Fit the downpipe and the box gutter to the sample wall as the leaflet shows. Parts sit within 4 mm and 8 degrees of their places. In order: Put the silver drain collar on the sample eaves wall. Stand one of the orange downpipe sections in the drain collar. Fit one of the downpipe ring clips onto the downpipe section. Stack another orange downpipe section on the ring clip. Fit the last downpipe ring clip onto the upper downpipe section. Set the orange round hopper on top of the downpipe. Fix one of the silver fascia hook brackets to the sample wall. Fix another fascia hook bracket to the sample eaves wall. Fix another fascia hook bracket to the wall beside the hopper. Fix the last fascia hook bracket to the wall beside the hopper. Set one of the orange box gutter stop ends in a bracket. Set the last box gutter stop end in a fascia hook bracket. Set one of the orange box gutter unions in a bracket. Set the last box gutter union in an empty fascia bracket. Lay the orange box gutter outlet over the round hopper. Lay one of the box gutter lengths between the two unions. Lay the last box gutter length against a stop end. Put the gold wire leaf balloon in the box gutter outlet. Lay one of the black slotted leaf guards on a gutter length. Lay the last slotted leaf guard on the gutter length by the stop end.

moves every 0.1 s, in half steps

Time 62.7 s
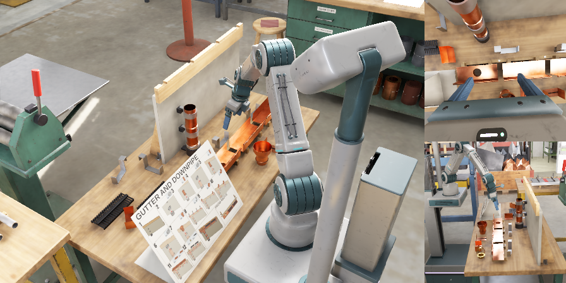C540 R514752587479597514552499585100e544642511

R597550475505500509500
R595556476503500508500
R590558478503500508500
R576556481
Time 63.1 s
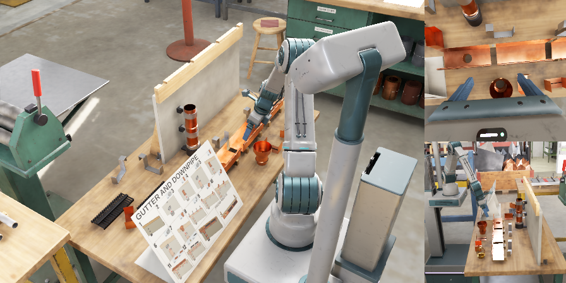C540 R536764582473595518552499585100e561643514

R558550485
R535540491503500501500
R518530496
R508516497500500500500
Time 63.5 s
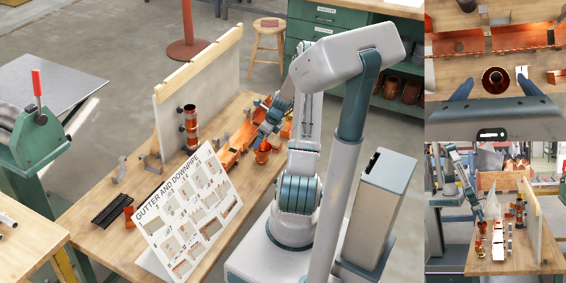C540 R545773580471594519552499585100e570648517

hold
hold
hold
hold
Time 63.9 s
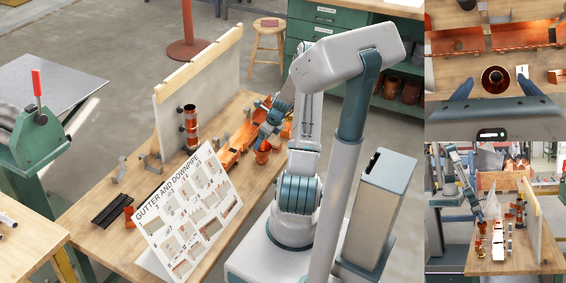C540 R545774579472594518552499585100e570648517

R500510500
R500522500
R500534500500502500500
R499538498
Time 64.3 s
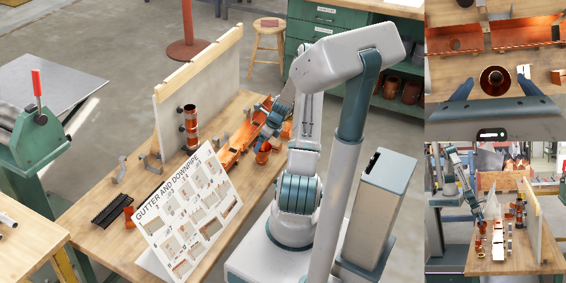C540 R545778580472594519553499585100e571651519

R499538498
R499536498
R500526500
R500518500
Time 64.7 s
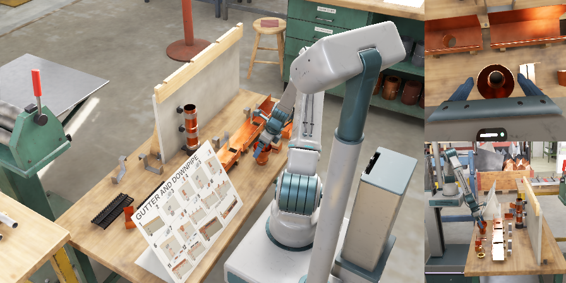C540 R545785579472594519553499585100e573656522

R500508500
hold
hold
R500500500500500500467
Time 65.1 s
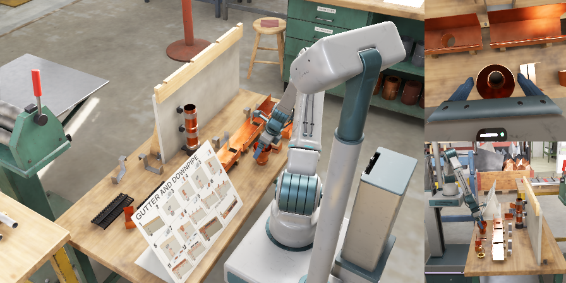C540 R545786579472594519553499585099e573656523

hold
hold
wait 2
R500490500
R500480500
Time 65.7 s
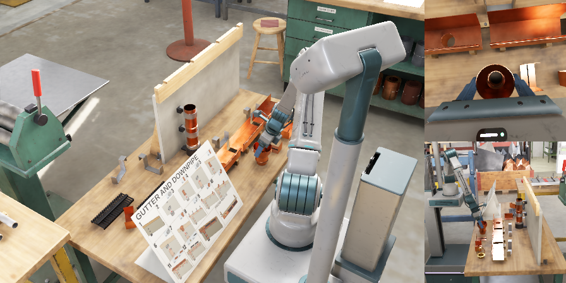C540 R545785579472594519553499585077e573656523

R500466500
R500460500
R500462500
R500470500
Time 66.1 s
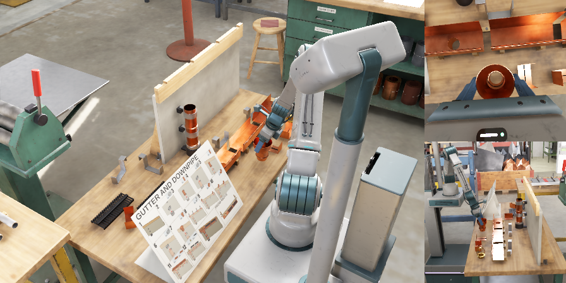C540 R545778579472594519553499585077e571651519

R500484500
R500492500
hold
hold
hold
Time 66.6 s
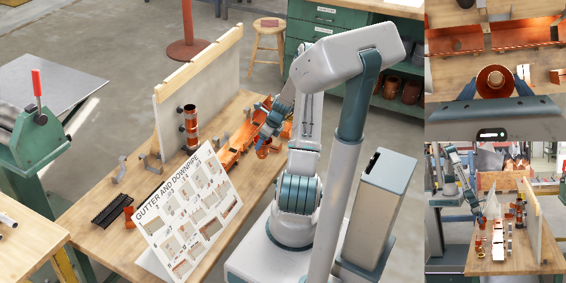C540 R545776579472594519553499585077e571650518

R498478501
R492456503e475472479
R475430507e459458468
R457420510e451456465
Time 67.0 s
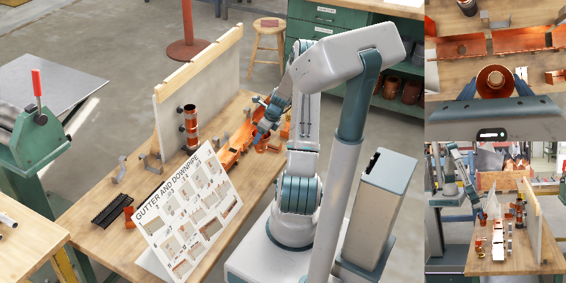C540 R542766580472594519553499585077e567645515

R435414515e445460465
R421418518
R411422520
R409426519
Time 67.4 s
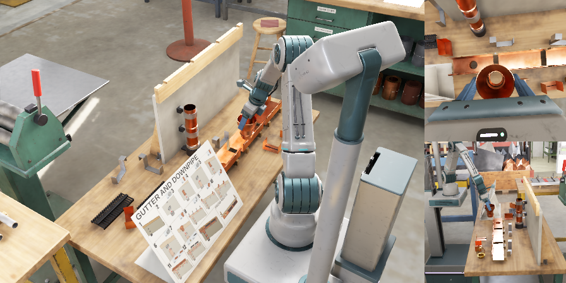C540 R528752583472594519553499585077e555638508

R408426517
R406426517
R406426517
R406426517
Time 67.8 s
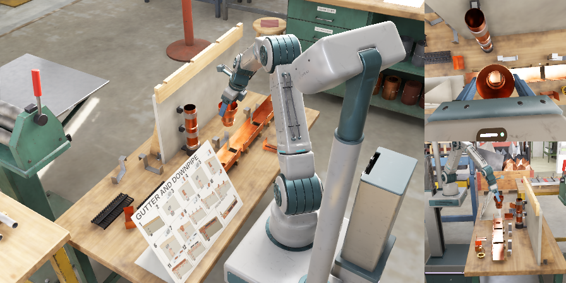C540 R507735587472594519553499585077e545636504

R407428519
R405430520
R402436523
R401444528
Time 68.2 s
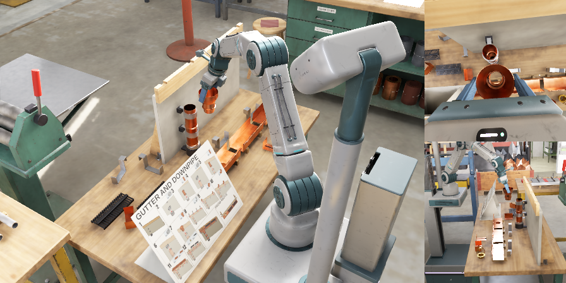C540 R488721592472594519553499585077e536637503

R409468531
R422492531
R443508525
R462512518
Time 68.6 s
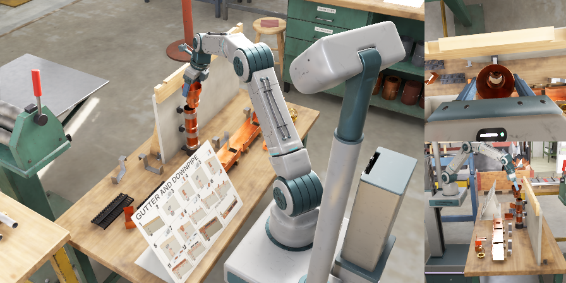C540 R473720597472594519553499585077e527644509

R484508510
R495504504
hold
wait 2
R500500500
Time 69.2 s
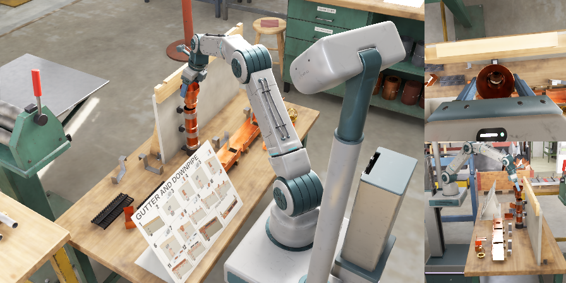C540 R472721598471594519553499585077e526646510

R497504503
R493506505
R493508505
R493508505
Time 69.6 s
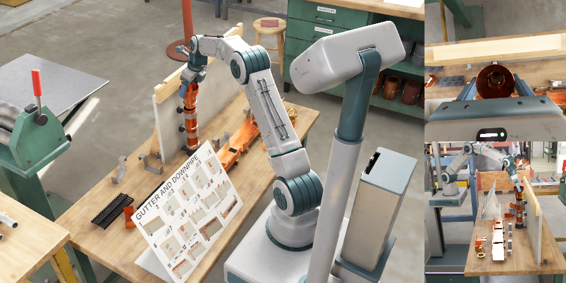C540 R471722599471594519553499585077e525647511

R495508504
R495508504501500502500
R496508501
R500510500
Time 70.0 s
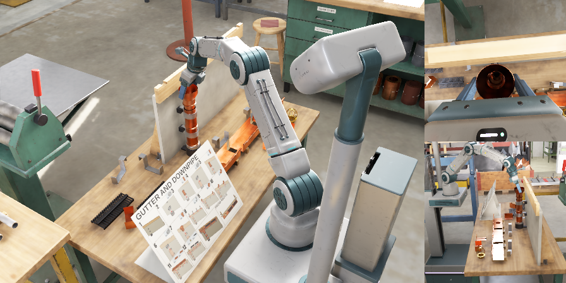C540 R470724600471594519553499585077e525648512

R500510500
R500510500
R500510500
R500512500
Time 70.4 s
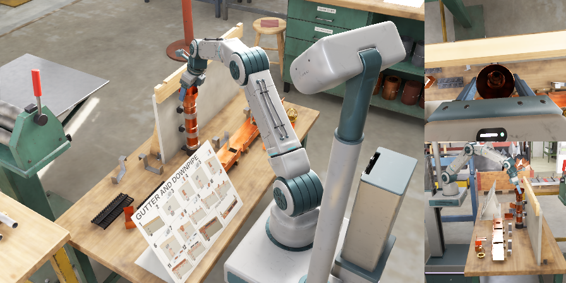C540 R470726600471594519553499585077e524649512

R500512500
R500512500
R500512500
R500510500
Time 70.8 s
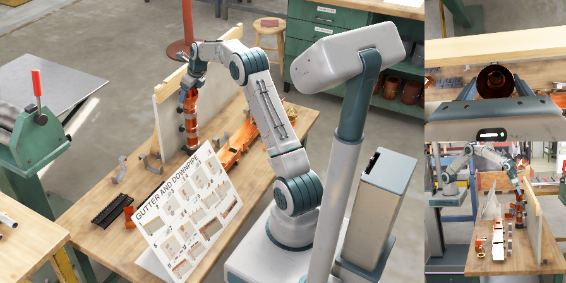C540 R470729600471594519553499585077e524649513

hold
hold
hold
R500500500
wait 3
R500500500500500500514
hold
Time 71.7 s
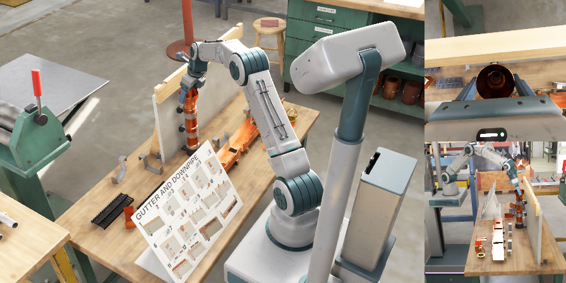C540 R470729600471594519553499585091e524650513

hold
hold
R502496499
R505484496
R511468494
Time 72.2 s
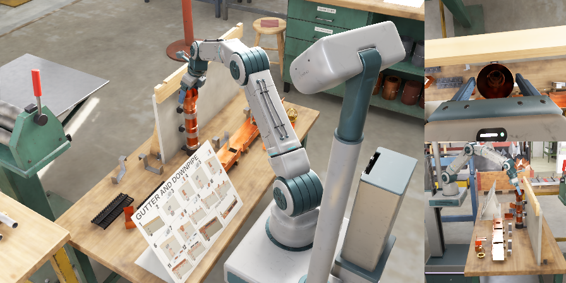C540 R470728600471594519553499585091e525649513

R514452491
R514442493
R511440494
R504442499
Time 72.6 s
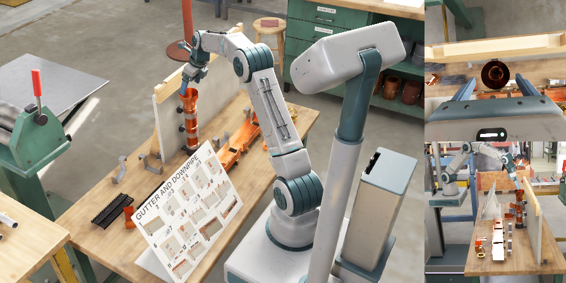C540 R473716598471594519553499585091e527645509

R500456500
R498470501
R498486501
R498494501
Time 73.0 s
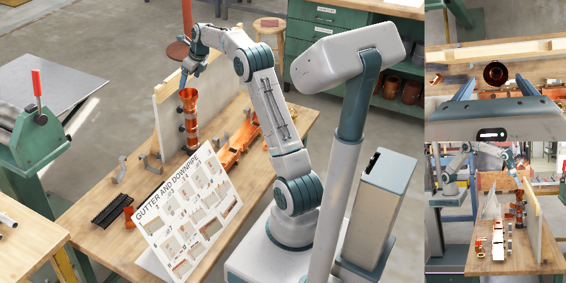C540 R473711598471594519553499585091e527644508

hold
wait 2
R500496500
R500482500e499482498
R500464500e499464498
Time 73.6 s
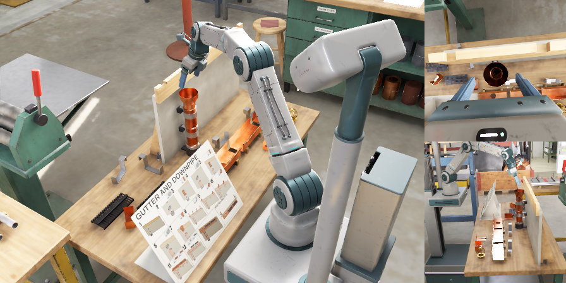C540 R473709598471594519553499585091e527643508

R500448500e499452498
R502446499e499452498
R500448500e500454500
R499454498e500454500
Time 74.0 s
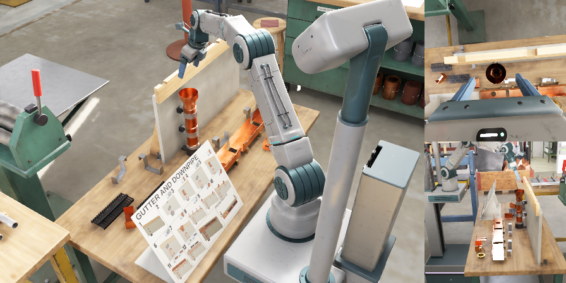C540 R473697598471594519553499585091e527633508

R499456498e500456500
R500458500e500456500
R500466500e501458502
Re499472503
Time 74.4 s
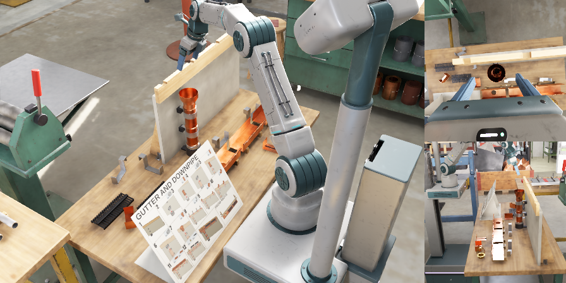C540 R473690598471594519553499585091e527624508

hold
hold
hold
hold
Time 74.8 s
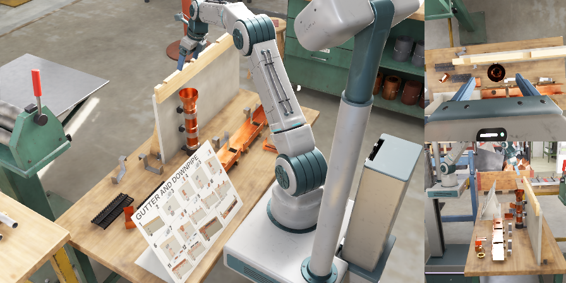C540 R473690598471594519553499585091e527623508

hold
B496500500
B483500500
B466500500
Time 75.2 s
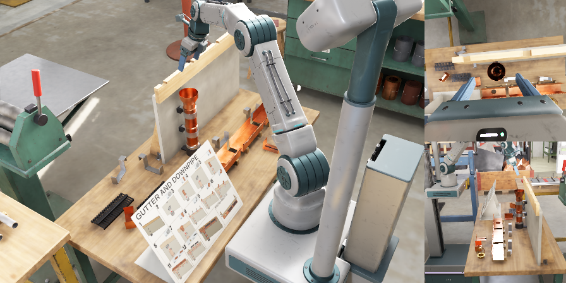C540 R475691596471594519553499585091e529623507

B454500500
B451500499
B459500499
B474500500
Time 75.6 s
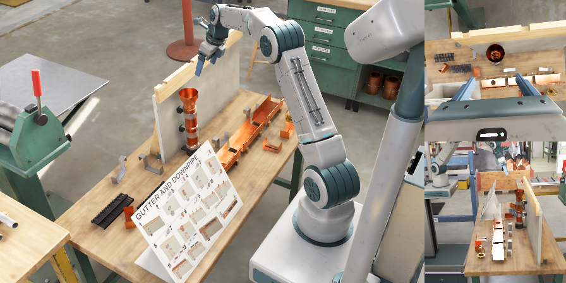C540 R491690586470594519553499585091e543623497

B491500498
B500500491
B502500479
R503500501 B501500467
